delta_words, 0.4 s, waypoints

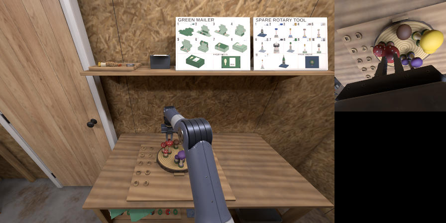R 15 566 603, 0 100 -1, 100 0 9, 20. Base. Camera 760, 0 49 87, 100 0 0

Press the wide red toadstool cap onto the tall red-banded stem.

R right 1 down 16 near 1 tipaway 0 B500499500
